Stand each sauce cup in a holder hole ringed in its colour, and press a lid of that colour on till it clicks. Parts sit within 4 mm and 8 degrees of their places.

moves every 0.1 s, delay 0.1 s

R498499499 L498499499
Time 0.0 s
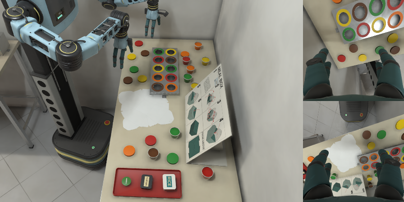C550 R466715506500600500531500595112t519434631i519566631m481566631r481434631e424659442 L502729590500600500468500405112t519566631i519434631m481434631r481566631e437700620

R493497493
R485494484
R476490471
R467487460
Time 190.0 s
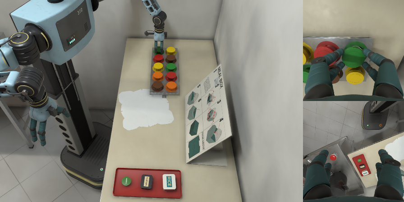C550 R415688382500600500542500591112t519434631i519566631m481566631r481434631e340644388 L512767592500600500502500600041t519528631i519471631m481470631r481530631e468651606

hold
L499501500t500498500i500503500m500503500r500497500
L500502500t500501500i500501500m500501500r500501500
L500504500t500502500i500498500m500498500r500502500
L500506500t500504500i500496500m500496500r500504500
L499506504t500511500i500489500m500489500r500510500
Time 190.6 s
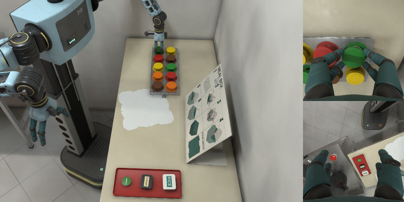C550 R415688381500600500542500591112t519434631i519566631m481566631r481434631e340644388 L512768592500600500502500600044t519530631i519470631m481469631r481531631e468652606

L499504508t500512500i500489500m500489500r500510500
L500501511t500508500i500493500m500494500r500507500
L500499510t500502500
L499496504r500500499
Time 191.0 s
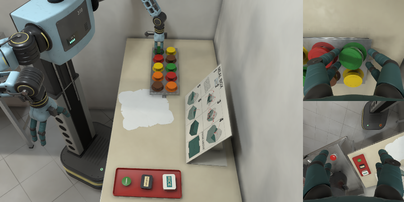C550 R415688382500600500542500591112t519434631i519566631m481566631r481434631e340644388 L512770594500600500502500600064t519541631i519460631m481460631r481540631e469653605

L499492498r500499500
L499484496
L499479497
L499483499
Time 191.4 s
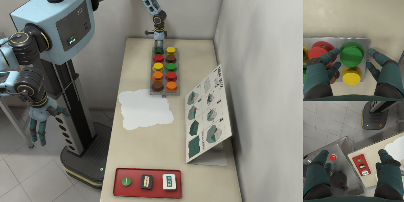C550 R415688382500600500542500591112t519434631i519566631m481566631r481434631e340644388 L512767594500600500502500600064t519541631i519460631m481460631r481540631e468651606

L499491500500501500500
hold
hold
hold
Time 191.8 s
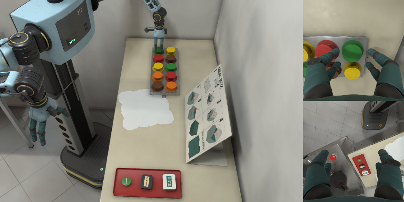C550 R415688381500600500542500591112t519434631i519566631m481566631r481434631e340644388 L512763594500600500503500600064t519541631i519460631m481460631r481539631e466648607

hold
Lt499495500i500504500m500504500r500496500
Li500503500m500503500r500497500
Lm500503500r500497500
Lt500496500i500502500m500503500r500497500
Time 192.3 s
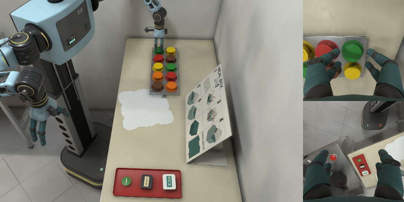C550 R415688381500600500542500591112t519434631i519566631m481566631r481434631e340644388 L512763594500600500503500600059t518537631i519462631m481462631r481537631e466648607

Li500502500
Lt500497500
Lt500497500i500502500m500502500r500498500
Lt500497500m500502500r500498500
Lt500497500i500502500
Lt500497500m500502500r500498500
hold
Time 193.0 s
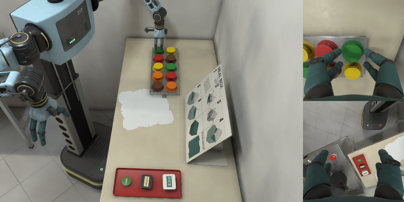C550 R415688382500600500542500591112t519434631i519566631m481566631r481434631e340644388 L512763594500600500503500600049t518530631i519465631m481466631r481533631e466648607

Lt500497500i500502500m500502500r500498500
hold
L499500500t500488500i500512500m500513500r500487500
L499506498i500512500
L499513496i500512500m500513500r500487500
L499516496i500510500m500509500r500492500
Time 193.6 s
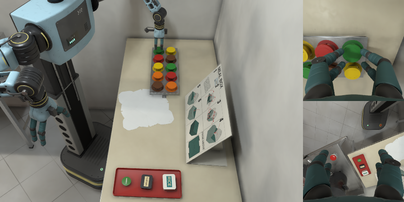C550 R415688382500600500542500591112t519434631i519566631m481566631r481434631e340644388 L512763594500600500503500600031t518520631i519473631m481474631r481525631e467648607

L499515498
L500512500
L500514500t500499500i500506500m500505500r500496500
L500515500i500508499m500507499r500494499
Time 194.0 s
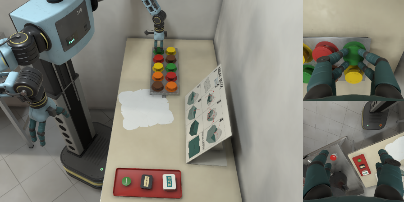C550 R415688381500600500542500591112t519434631i519566631m481566631r481434631e340644388 L512767593501600500503500600020t518517631i519481631m481481631r481519631e468651606

Lt501497500i500510499m500508499r500492499
Lt501496499i500510498m500508498r500489497
Lt501494499i500512498r500486497
Li500513498m500498500r500485496
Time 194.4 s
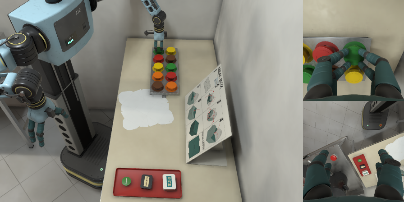C550 R414688381500600500542500591112t519434631i519566631m481566631r481434631e340644387 L512767593501600501502499600020t519518631i519482631m481487631r481520632e468652606

L500514502500500500500t499500500i500500501m500494501r500503501
L500511502t499502502i500494502m500489502r500510502
L500500502t499504502i500489502m500484503r500509502
L500488498t499506503i500486503m500482503r500510502
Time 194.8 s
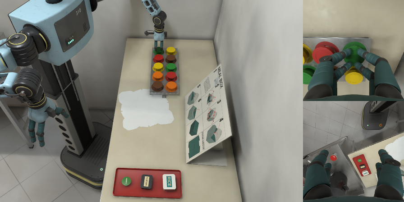C550 R414688381500600500542500591112t519434631i519566631m481566631r481434631e340644387 L512767593500600501502499600011t519515630i519487630m481488630r481511630e468652606

L500483482t499508503i500484503m500482503r500511502
L499482464t500503501i500496501m500496501r500503501
L496490451t501498499i500505499m500507499r500498500
L496498449t501496498i500509498m500512498
